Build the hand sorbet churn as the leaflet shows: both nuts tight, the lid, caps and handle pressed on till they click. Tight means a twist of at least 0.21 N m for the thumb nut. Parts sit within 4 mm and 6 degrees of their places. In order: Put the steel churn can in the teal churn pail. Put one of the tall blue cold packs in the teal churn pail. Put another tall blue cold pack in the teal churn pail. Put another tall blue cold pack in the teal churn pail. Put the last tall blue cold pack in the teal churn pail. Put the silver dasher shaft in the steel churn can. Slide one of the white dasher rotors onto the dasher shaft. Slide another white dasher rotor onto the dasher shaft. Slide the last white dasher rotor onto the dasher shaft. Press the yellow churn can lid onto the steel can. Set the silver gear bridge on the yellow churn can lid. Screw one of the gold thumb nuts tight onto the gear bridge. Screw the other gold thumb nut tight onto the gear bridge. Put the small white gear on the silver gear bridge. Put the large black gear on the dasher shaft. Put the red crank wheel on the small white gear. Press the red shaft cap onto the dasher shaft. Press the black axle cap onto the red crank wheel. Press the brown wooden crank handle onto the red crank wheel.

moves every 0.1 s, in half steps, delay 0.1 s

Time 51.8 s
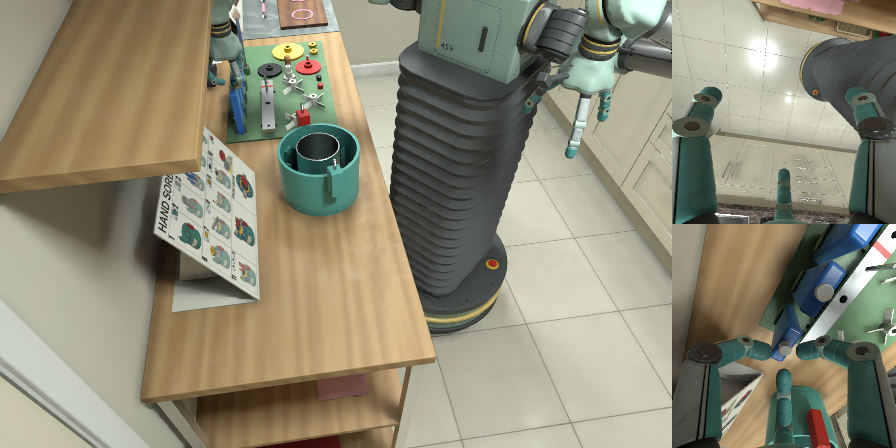C550 R421692540500600500599500513030t500477632i520512633m480511633e458639600 L608650435500600500425500566143t500582647i571459647m429459647e672619424

R502526501
hold
R503504502
hold
Rt500505500i496498500m504498500
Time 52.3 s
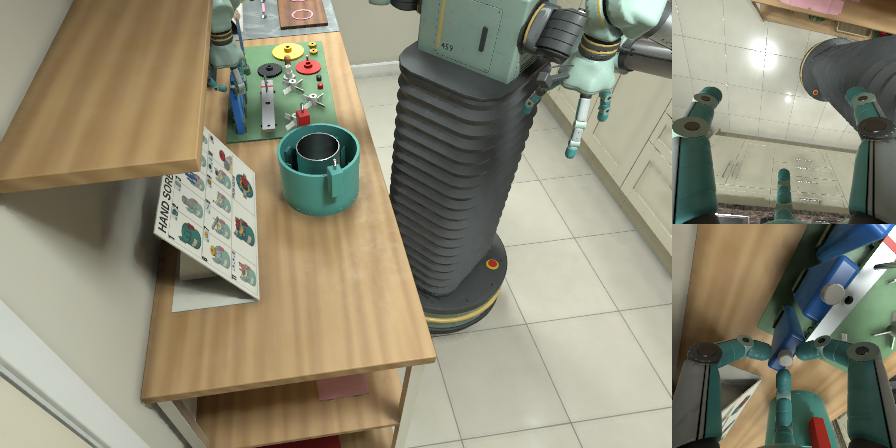C550 R422695540500600500599500513030t500477632i520511632m480511632e458640601 L609650435500600500425500566143t500582647i571459647m429459647e672619424

hold
Rt500505500m504498500
Rt500504500i496498501m504498501
Rt500503500m504498501
Rt500503500i496498501m504498501
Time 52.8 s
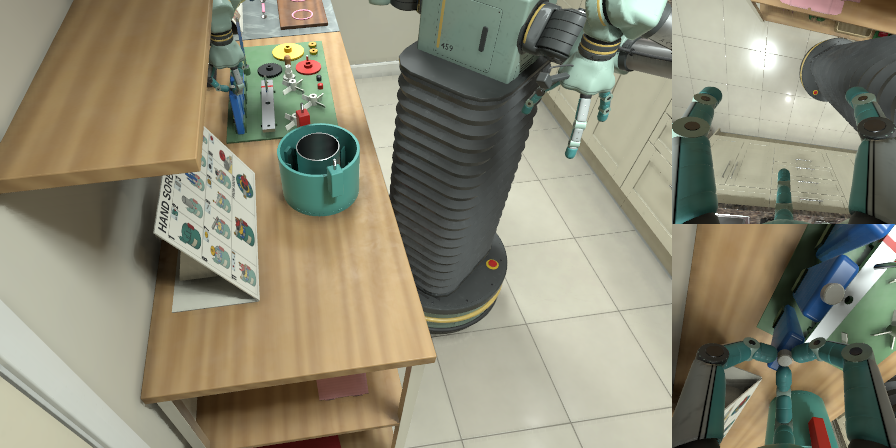C550 R422695540500600500599500513018t500483633i515509632m485508632e458640601 L609650435500600500425500566143t500582647i571459647m429459647e672619424

Rt500498500i501500500m504498500
Rm504498500
Rt500508494i490494493m509495493
Rt500517489i480489484m517490484
Rt500522484i474486476m522487476
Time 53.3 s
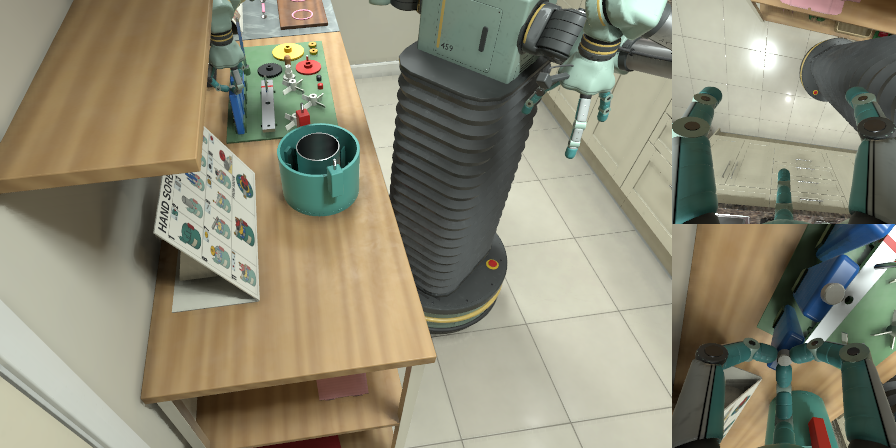C550 R421695540500600500599500513012t500484632i513508631m491506631e458640601 L608650435500600500425500566143t500582647i571459647m429459647e672619424

hold
Ri475485476
Ri475484476
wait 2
R502484501
R502468501499500502500
R503444500t500519486i476485478m521487479
R506432499t500518485i477485478m520487479
R514428490499496502500t500519485i476485477m521487478
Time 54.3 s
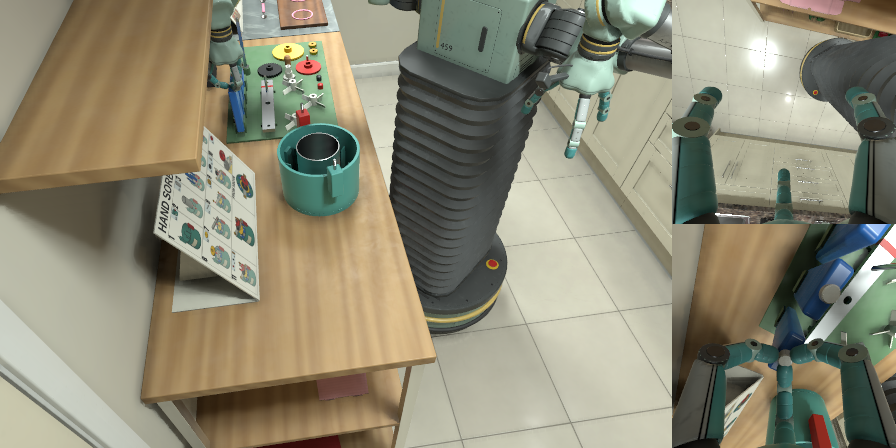C550 R421690540499600499599501513012t500485633i513508632m491506631e458638601 L608650435500600500425500566143t500582647i571459647m429459647e672619424

R523434477499492504500t500520483i475485475m522486476
R540444457500484510500
R551448441500478514500
R564452423500470517500
R572450411500466517500
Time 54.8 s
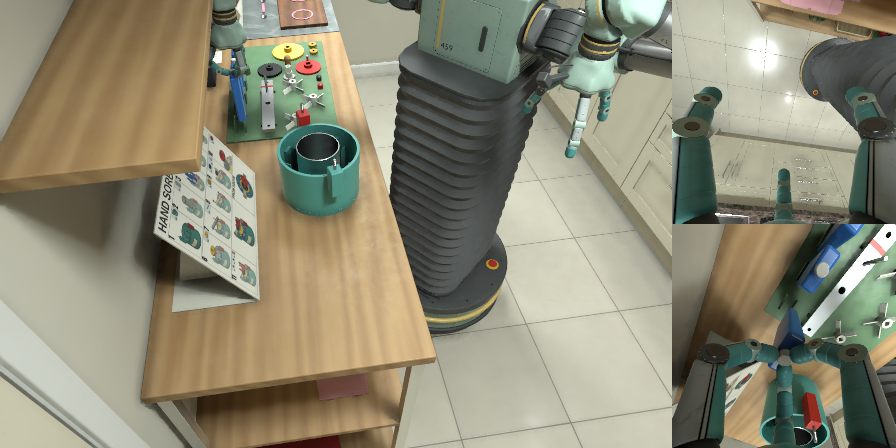C550 R428678532492600498597508522012t500484633i513508632m491506631e457633597 L608650435500600500425500566143t500582647i571459647m429459647e672619424

R576450402501464516500
R576448399502464511500
R572448397504462505500
R568448396505462503500
R566448395506462499500
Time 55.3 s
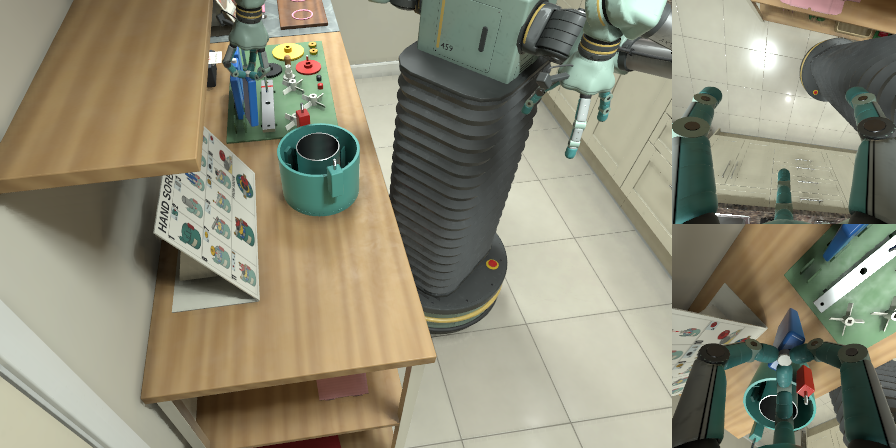C550 R443667511484599497586516548012t500484633i513508632m491506631e455626579 L609650435500600500425500566143t500582647i571459647m429459647e672619424

R566450395506462499500
R566452395506460495500
R566456395505460493500
R566462392504460491500
R566470392504460488500t500521482m522487477
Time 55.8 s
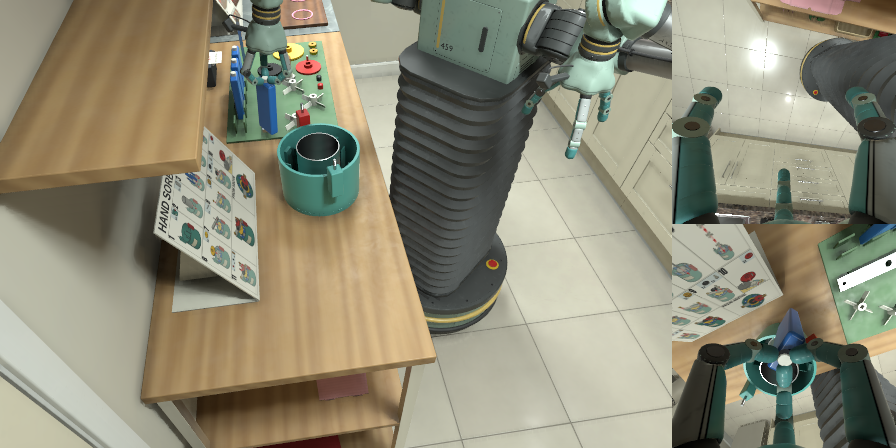C550 R457658490487599497571511570012t500484633i513508632m491506631e457618559 L609650435500600500425500566143t500582647i571459647m429459647e672619424

R567480393505460486500e537488382
R566492399505462486500
R559506412504466488500
R549514430502470490500
R537520450501478491500
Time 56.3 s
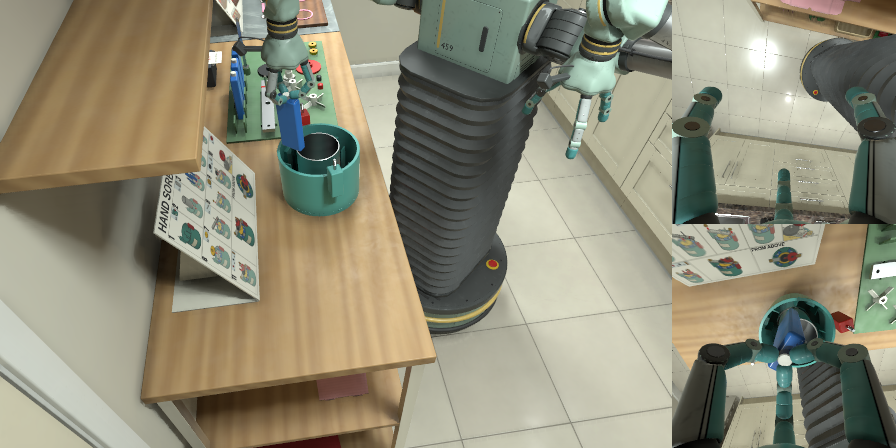C550 R472656465498600499546502589012t500485633i513508632m491506631e467615532 L609650435500600500425500566143t500582647i571459647m429459647e672619424

R526520470500484493500
R515512486
hold
R500498503
R499498504500500500500
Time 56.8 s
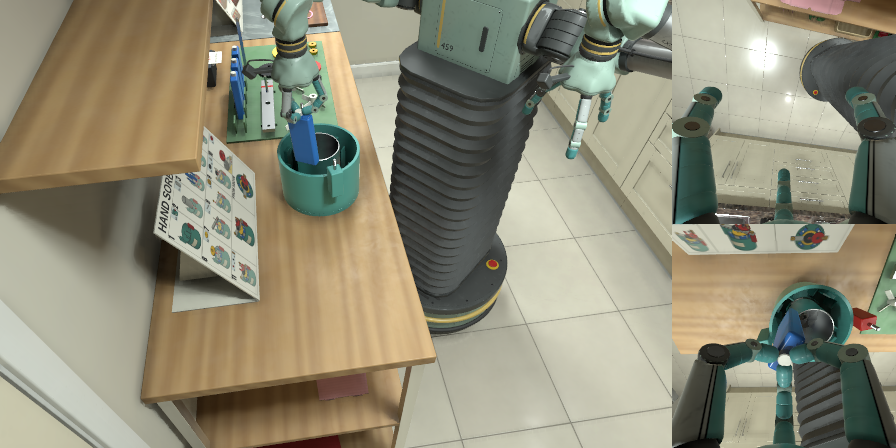C550 R477659459502600500538499593012t500485633i513508632m491506631e468616528 L609650435500600500425500566143t500582647i571459647m429459647e672619424

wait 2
R500496503
Rt500521481m521487478
R502500504499500502500
R502506504495502504500
R504512505493502507500
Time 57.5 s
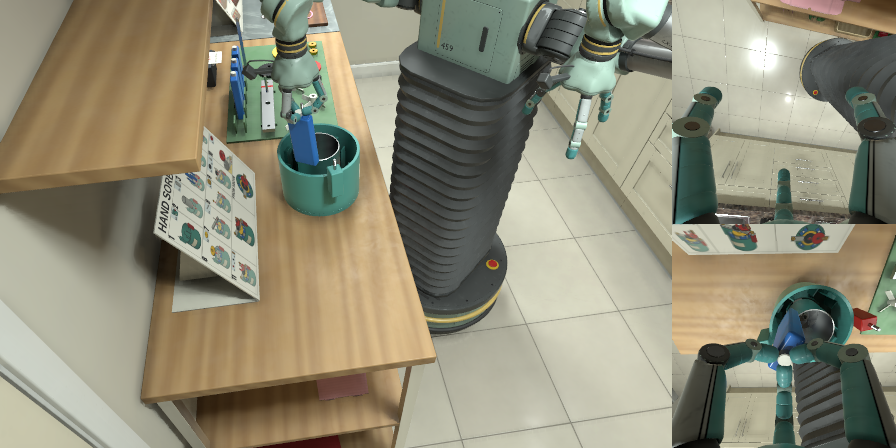C550 R477660459501600499538500592012t500485633i513508632m491506631e468617528 L609650435500600500425500566143t500582647i571459647m429459647e672619424

R504514505490502508500
R501522506
R502532504
R502540504497500500500
R500538503
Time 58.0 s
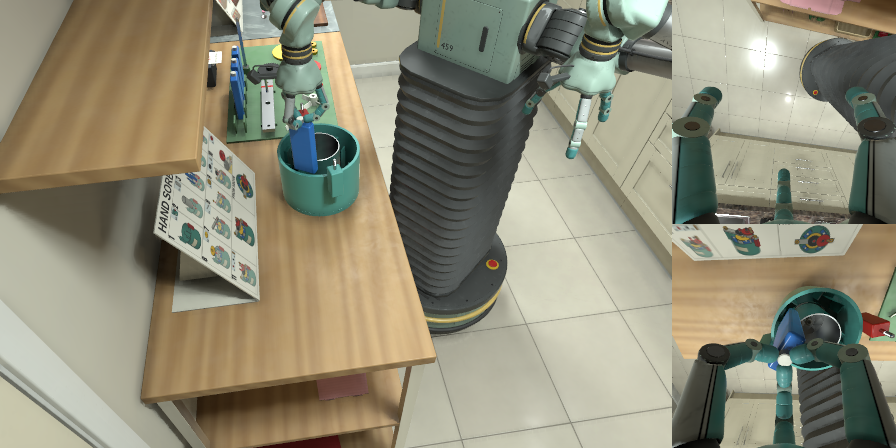C550 R478666459498600495539506592012t500485633i513508632m491506631e466622530 L609650435500600500425500566143t500582647i571459647m429459647e672619424

R499534504
R499530504
R501528506
R502526504
R500526503
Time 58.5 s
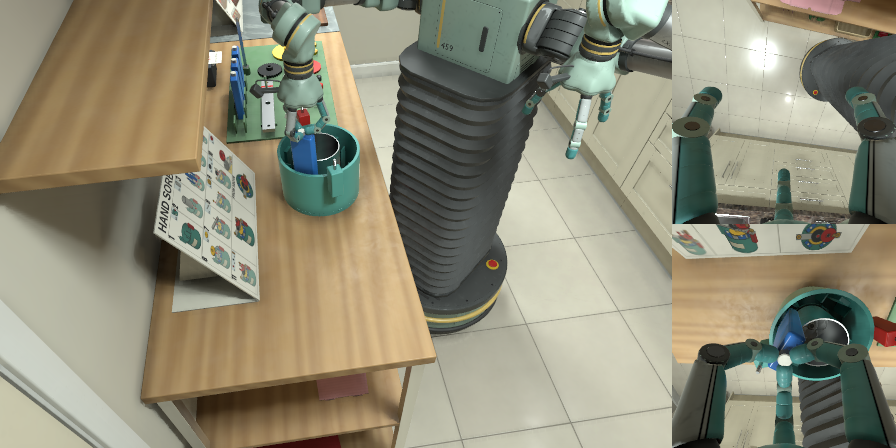C550 R478674459497600494539506592012t500485633i513508632m491506631e464627531 L609650435500600500425500566143t500582647i571459647m429459647e672619424

R500530503
R499536504
R500556503t500521481i475484476m521487481
R500574503503500500500t500520483i475485476m522487477
R502590501
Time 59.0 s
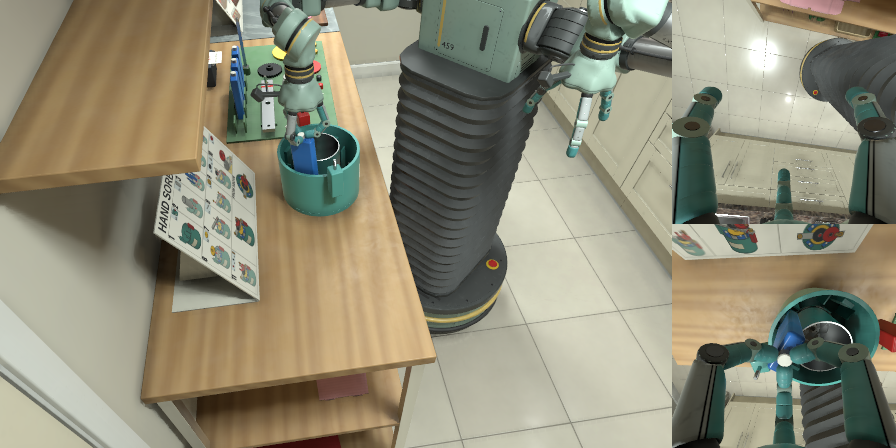C550 R477676459497600492539509592013t500484632i515507630m491506628e464630531 L609649436500600500425500566143t500582647i571459647m429459647e672619424

R504606501i474486479m521487481
R496500495501500498500t500521485m520488484
hold
R500498490
Rt500522483i474486478m521488481
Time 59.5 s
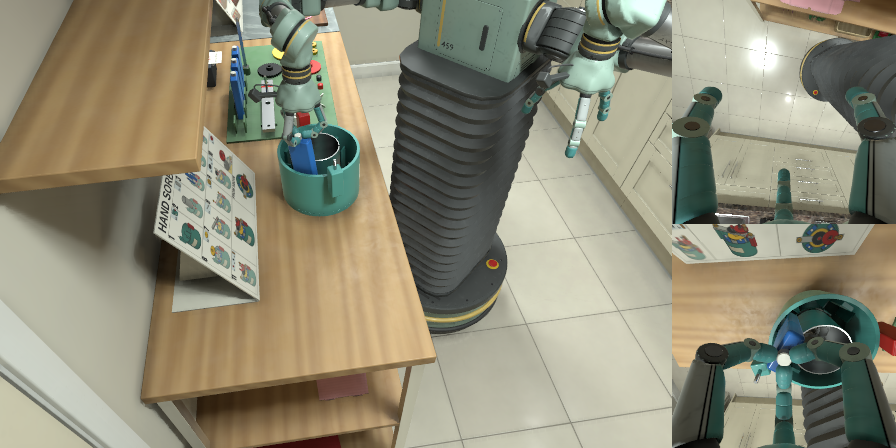C550 R475676458497600492540509591012t500484633i514507630m491505628e464629531 L608650434500600500425500566143t500582647i571459647m429459647e672619424

hold
R508504510
R503502510
R499502504
R499500502
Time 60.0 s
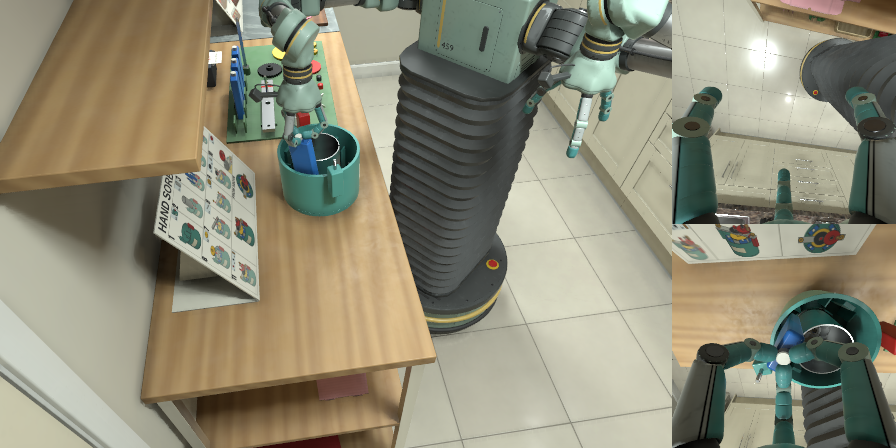C550 R476676459496600492540509591012t500483634i514506631m492504629e464629531 L609650435500600500425500566143t500582647i571459647m429459647e672619424

R500492503
R505480506503498500500t500522481i474487477
R509464509506498499500
R509450509506498499500
R507440507
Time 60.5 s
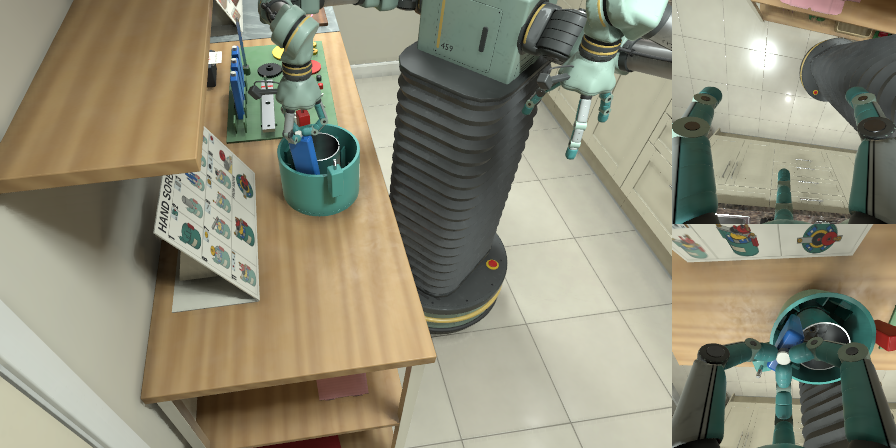C550 R477671459497600494539507592012t500484634i514507631m492504629e465625531 L609650435500600500425500566143t500582647i571459647m429459647e672619424

R504436505
R499440504
R499450504
R499468504
hold
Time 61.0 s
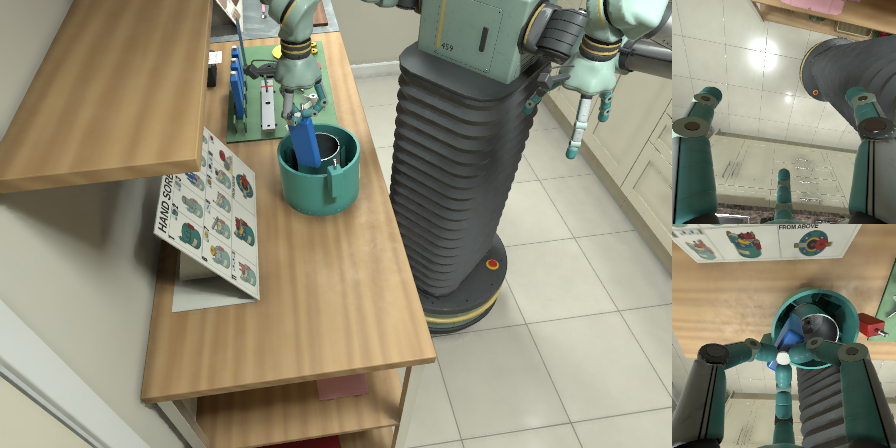C550 R477661459497600495539506592012t500484635i514507631m492504629e466618530 L609650435500600500425500566143t500582647i571459647m429459647e672619424

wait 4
R499496504
R497498508
hold
Rt500522479i475486477m521489479
hold
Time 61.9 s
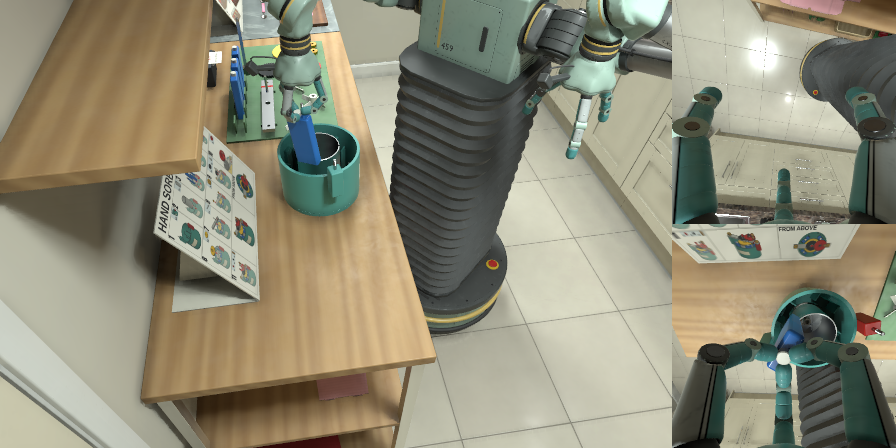C550 R477660460497600495539506592012t500484635i514507631m492504629e467617531 L609650435500600500425500566143t500582647i571459647m429459647e672619424

hold
R507508505500502500500
R510522502
R510538502498502499500
R505554503
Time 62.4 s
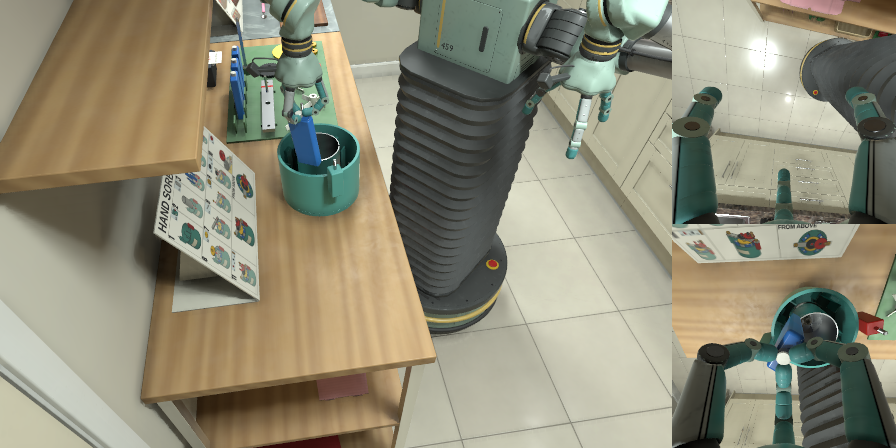C550 R478661459497600494539507592012t500483634i514506630m491504629e466618531 L609650435500600500425500566143t500582647i571459647m429459647e672619424

R500572507501502498500t500522481i474487478m521489481e488560496
R496590509
R493608510i475489481
R490502500501500498500
R492498504502500497500i476492486m520493487
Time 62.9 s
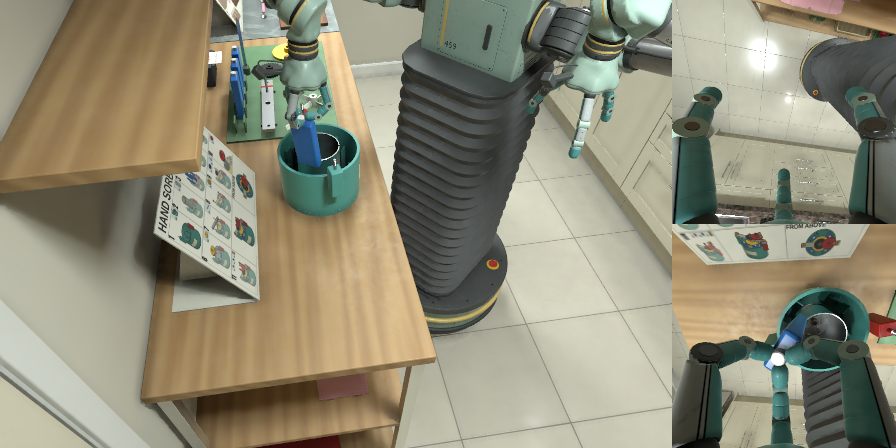C550 R479663457494599489539512591014t500478633i514502624m491500624e465621531 L610650435500600500425500566143t500582647i571459647m429459647e672618424

hold
Ri475490482m520491483
hold
R509504509
R504502505
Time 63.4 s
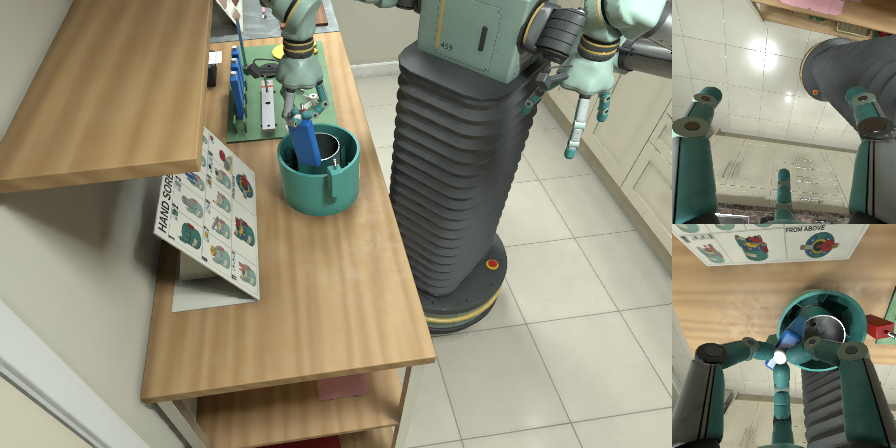C550 R478661458495599490539511591012t500481635i514504628m492502627e466620531 L609650435500600500425500566143t500582647i571459647m429459647e672618424

hold
R496500502 L496498502
R498496503t500524479i475489480m521490481
R499488504
R502486504
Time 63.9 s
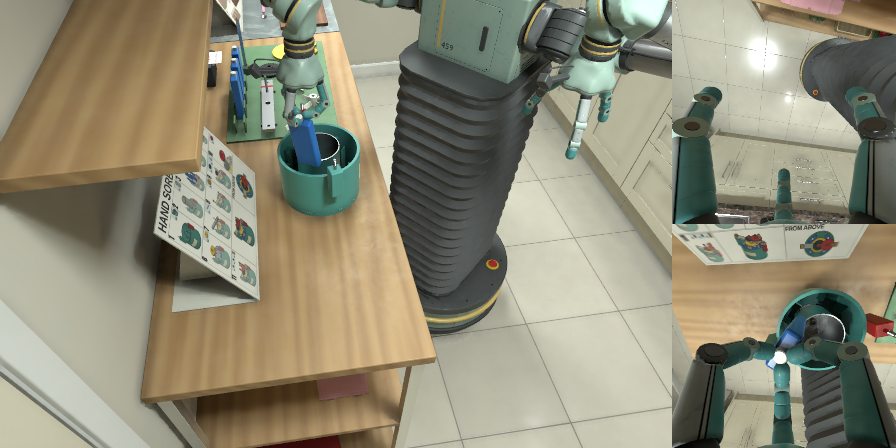C550 R478661458496599491539510591012t500481636i514504629m492502628e466619531 L609650435500600500425500566143t500582647i571459647m429459647e672618424

R502486504
Ri475488478
hold
hold
hold
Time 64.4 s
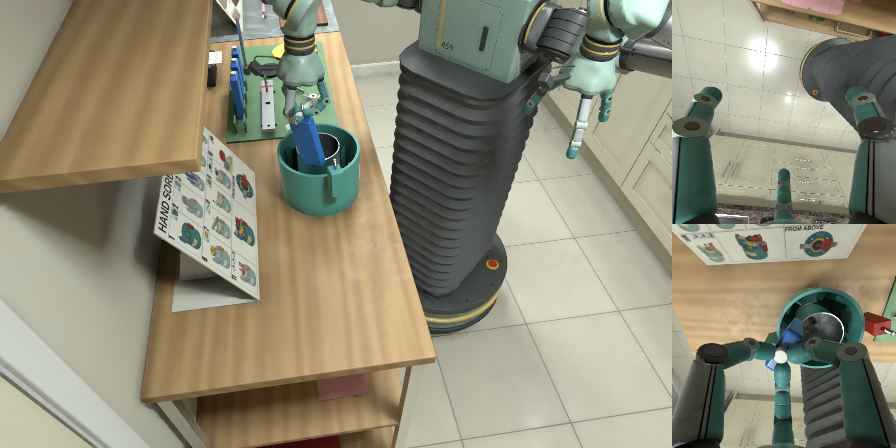C550 R478660458496599491539510591011t500482636i513505630m492503628e466618531 L609650435500600500425500566143t500582647i571459647m429459647e672618424

hold
hold
R502496501
hold
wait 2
R499508512503500500500t500523480i475488477m520490482
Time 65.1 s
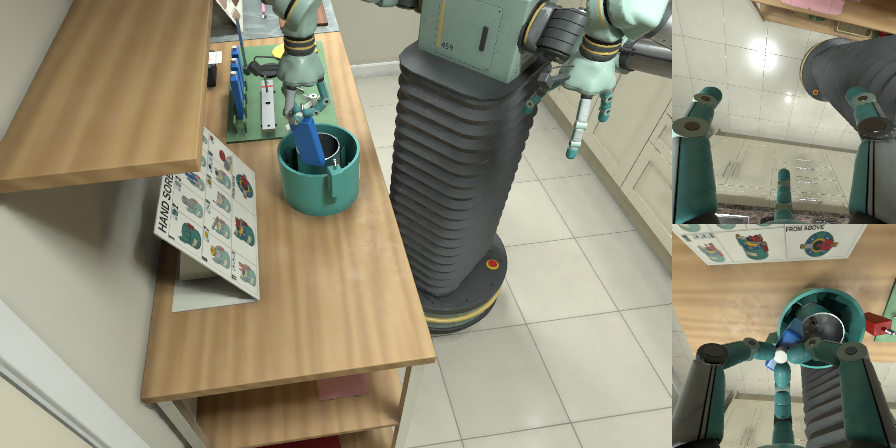C550 R478660458496599491539510591011t500482636i513505630m492503628e466618530 L609650435500600500425500566143t500582647i571459647m429459647e672618424

R498520520504498501500
R498538520
R500552514
R500572510t500524479i476488479m520491483
R498592510
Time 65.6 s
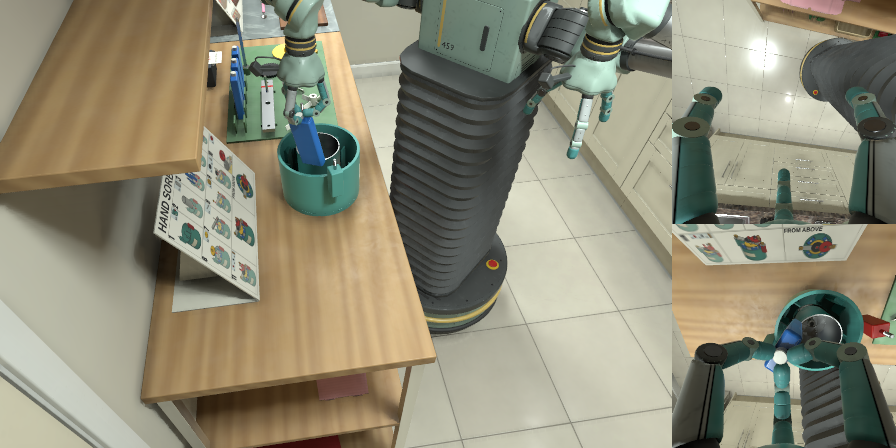C550 R478661459494599490538511592012t500481635i513505629m492502627e465619532 L609650435500600500425500566143t500582647i571459647m429459647e672618424

R492608514i476490482m520493486
R490502503500500500500
R488498506t500528482i477493487m520495490
hold
Rt500526479i477489481m520492485
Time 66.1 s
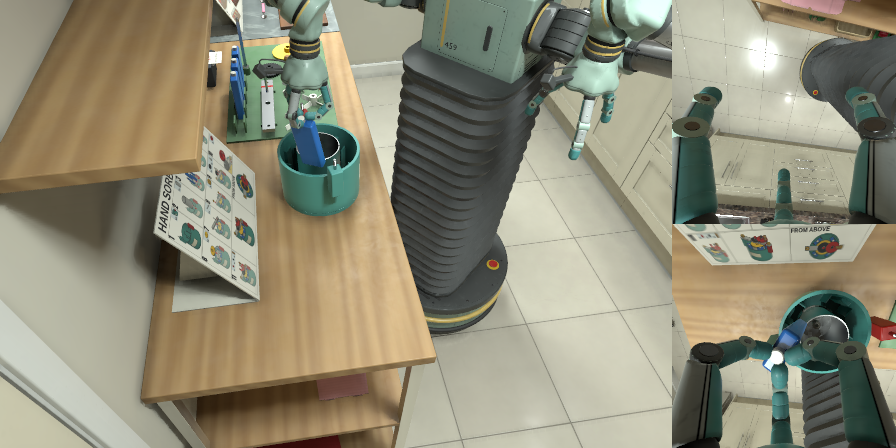C550 R478662457493599487537515592011t500480636i512504628m492501626e465620532 L609650434500600500425500567143t500582647i571459647m429459647e671618424

hold
R511506505
R508504503
R500504503501500498500
R498502503i476488479
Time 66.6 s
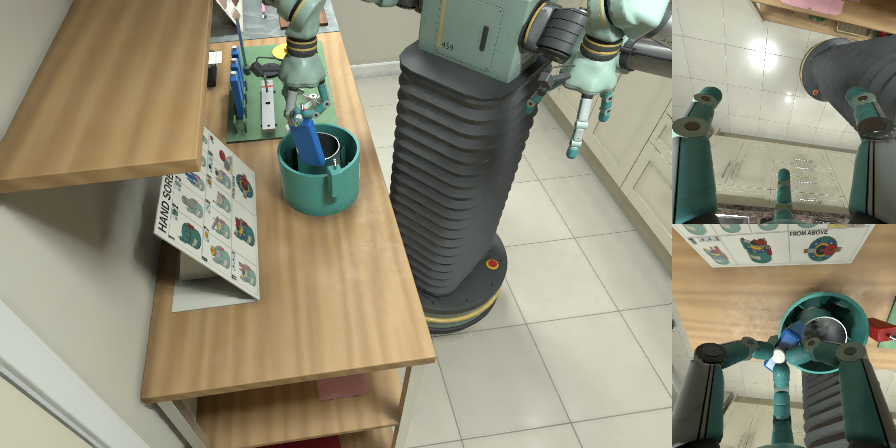C550 R478661458493599488537514592011t500480636i512504629m492501626e465619532 L609650435500600500425500566143t500582647i571459647m429459647e672619425

R497498505
R499492504
R502486504
R503480502
R503482502i476487476
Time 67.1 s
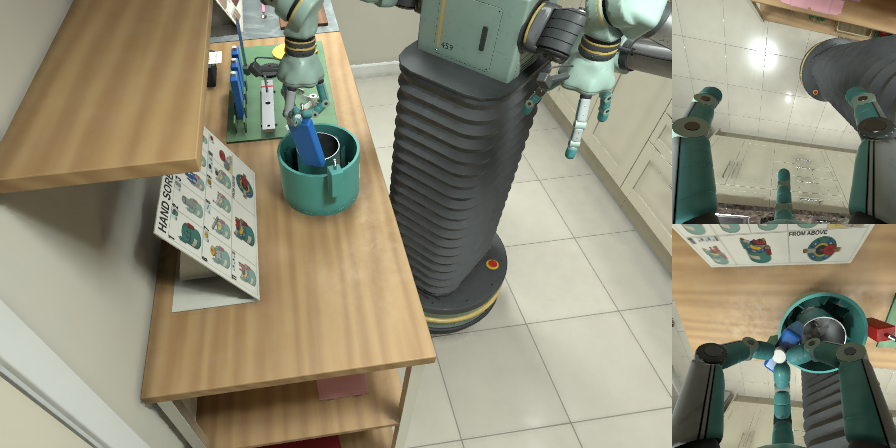C550 R478660458494599488537513592011t500481636i512506630m493503627e466618531 L609650435500600500425500566143t500582647i571459647m429459647e672619424

hold
R499494504t500523479i476486475m518490484
hold
hold
Rt500523480m517490485
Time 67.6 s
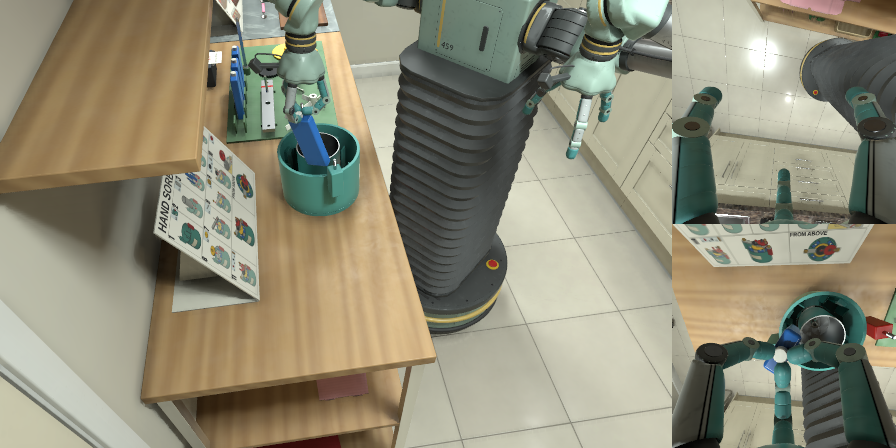C550 R478659457494599488537514592011t500481636i512506631m493502627e466617532 L609650435500600500425500566143t500582647i571459647m429459647e672618424

R503498507498500506500
R503498510498500513500
R502502511496500519500
R502502511497502522500
R504504512497502522500
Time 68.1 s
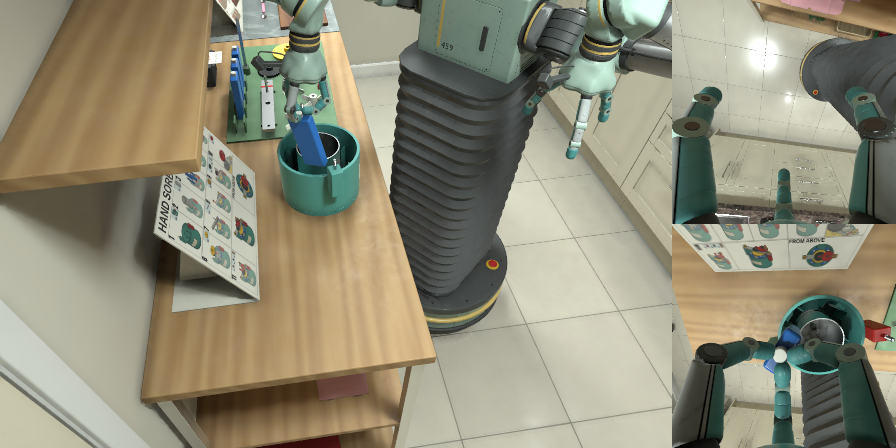C550 R478659458487598487536517592011t500481636i512506631m493502627e466617532 L609650435500600500425500566143t500582647i571459647m429459647e672619424

R502502514498502523500
R504502512498500520500t500523481m517490487
R502500511499500516500
R501500508499500509500
hold
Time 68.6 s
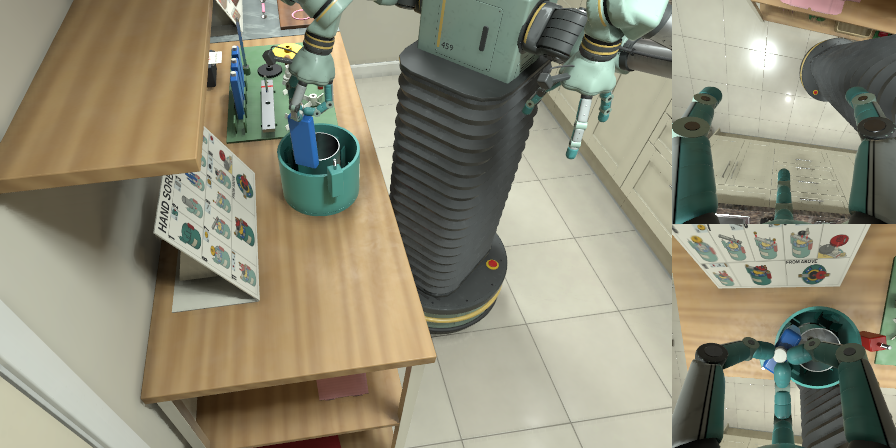C550 R478660460471595485534525591011t500481636i512505631m493502627e466615533 L609650435500600500425500566143t500582647i571459647m429459647e672618424

hold
Ri477487474m516491487
hold
R500498503
R500508503499500502500
R502518504497500500500
R501530506
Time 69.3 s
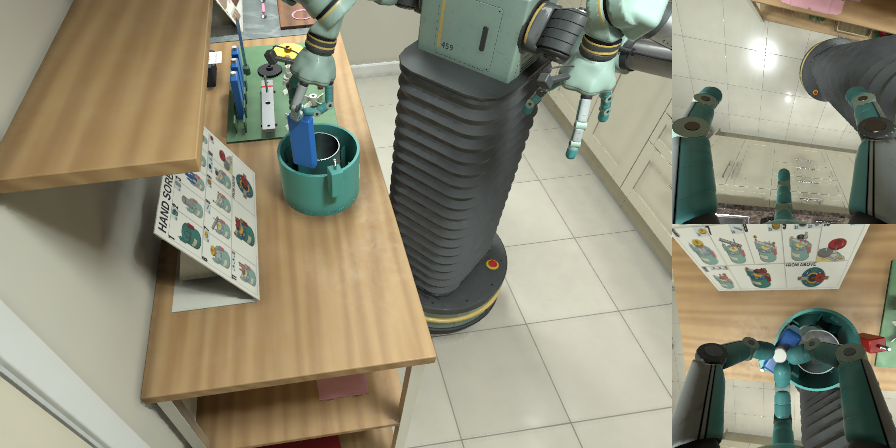C550 R478661460470594485533525591011t500481636i512505631m493502627e466616533 L609650435500600500425500566143t500582647i571459647m429459647e672618424

R499536504
R499536504
R500532503t500522482i477486473m516491488
R500520503
hold
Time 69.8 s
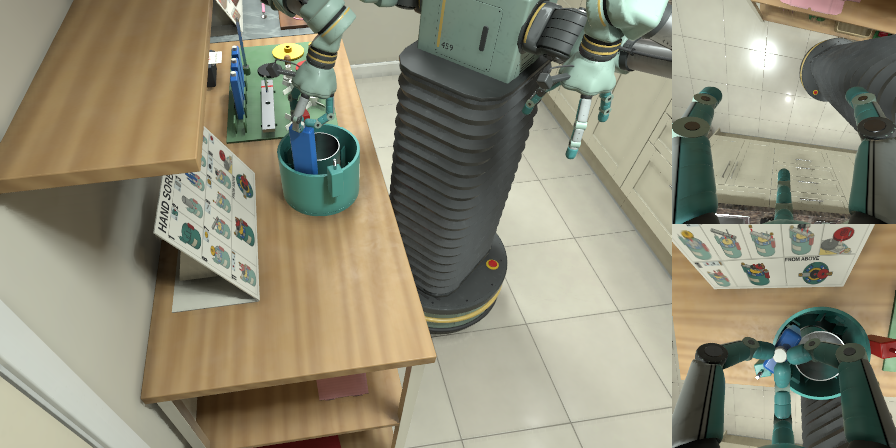C550 R478669460470594484533526591011t500481636i512505631m493502627e465620533 L609650435500600500425500566143t500582647i571459647m429459647e672618424

hold
hold
hold
R499500504
R499506504
R499510504t500523482i477486472m515491489
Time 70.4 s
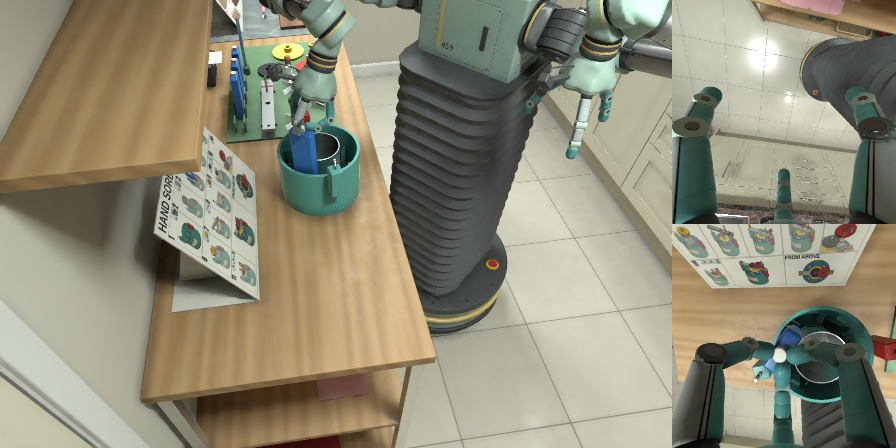C550 R478671460470594484534526591011t500481636i512505631m493502627e464622533 L609650435500600500425500566143t500582647i571459647m429459647e672619424

R500512503
R500510503
R502512504
R502510504
R501512506
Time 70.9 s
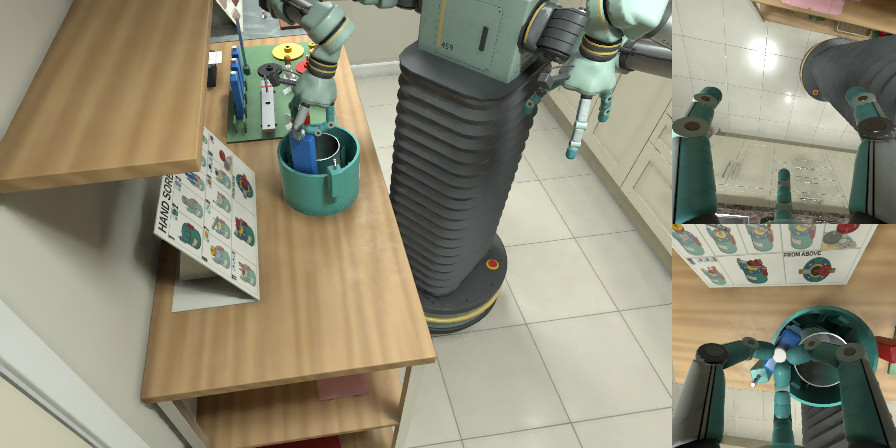C550 R478674460470594484534526591011t500481636i512505630m493502627e464624533 L609650435500600500425500566143t500582647i571459647m429459647e672618424

R499510504
R499510504
R500510503e500518493
R500512503i477486471m515491490
R500512503
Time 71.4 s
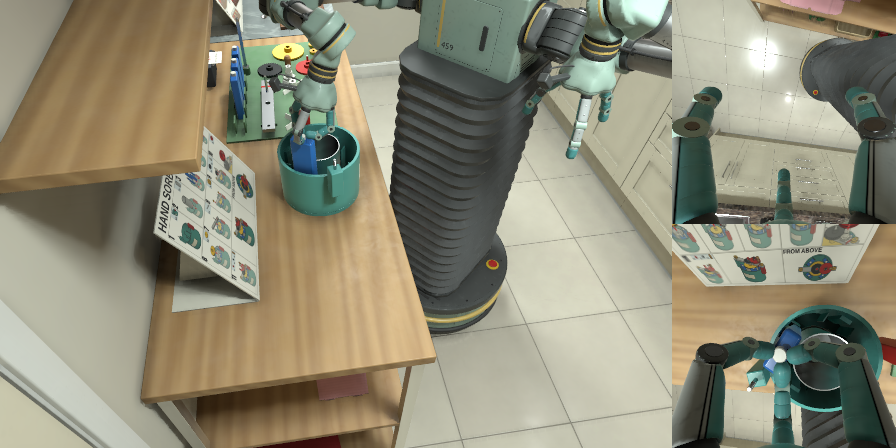C550 R478677460470594484534526591011t500481637i512505630m493502627e463626533 L609650435500600500425500566143t500582647i571459647m429459647e672618424

R500510503
R500510503
R500510503
R499512504
R499512504t500522482i477486470m514492490
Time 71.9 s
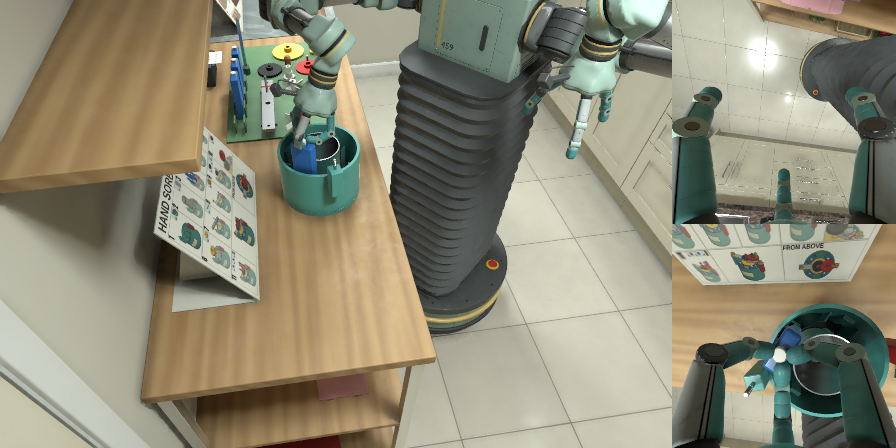C550 R478680460470594484534526591011t500481637i512505630m493502627e463629532 L609650435500600500425500566143t500582647i571459647m429459647e672618424

R501512506
R502510504
R500510503
R500510503t500523482i477486469m515491490
R500510503
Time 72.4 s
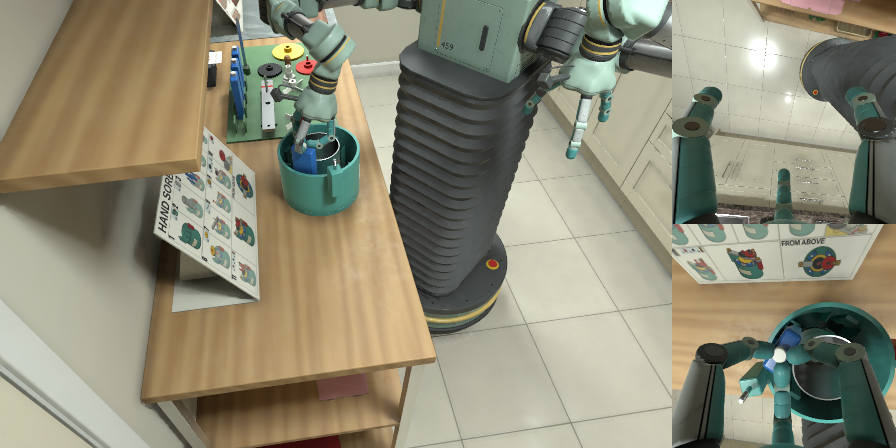C550 R478683460470594484534526591011t500481636i512505630m492502627e463630533 L609650435500600500425500566143t500582647i571459647m429459647e672618424

R500510503
R500510503
R499512504
R499512504
R499512504
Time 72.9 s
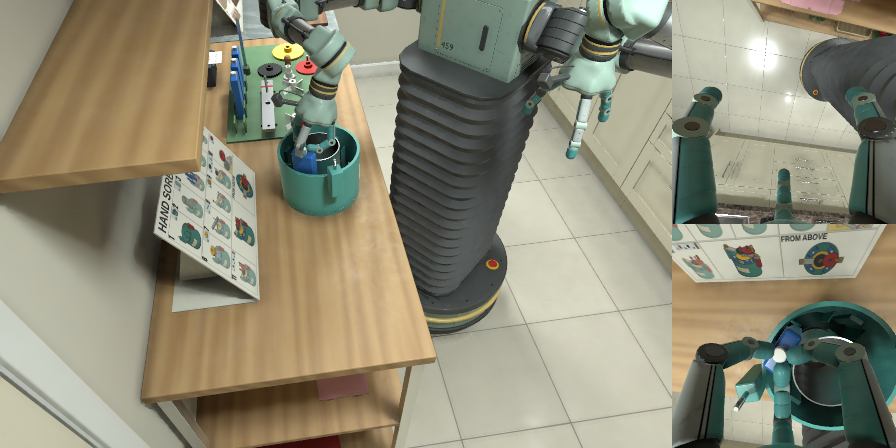C550 R478686460470594484534526591011t500481637i512505630m492502627e463633533 L609650435500600500425500566143t500582647i571459647m429459647e672618424

R500510503i477485468m514492491
R502510504
R502510504
R500510503
R499506504
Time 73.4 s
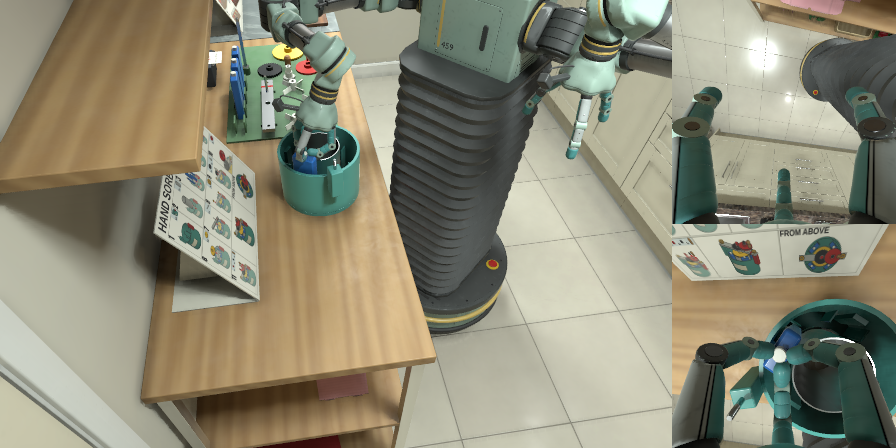C550 R478689460470594484533526591011t500480637i512505630m492502627e463635532 L609650435500600500425500566143t500582647i571459647m429459647e672618424

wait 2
Ri477485467
hold
Rt500521485i478486469m512492493
R500498503501500498500t500519487i479487473m510494496
R500500503503500495500t500517488i481488476m508495497
R500500503506500492500t500516489i483489480m507496498
